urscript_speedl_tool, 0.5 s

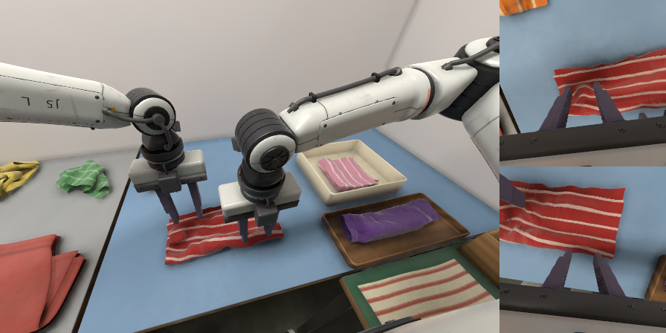R 14 382 203, -1 100 7, 96 -1 26, 44. L -151 381 249, 1 100 -6, 96 0 26, 45. Base. Head -15 42. Camera 438, 0 67 74, 100 0 0

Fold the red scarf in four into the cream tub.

speedl(in_tool([0.000, -0.118, -0.007, 0.01, 0.09, 0.00]), a=5) # right
rq_move(168) # right
speedl(in_tool([0.064, 0.126, -0.011, -0.01, -0.04, 0.00]), a=5) # left
rq_move(166) # left
set_base([0.000, 0.000, 0.000])
set_head([0.00, 0.00])
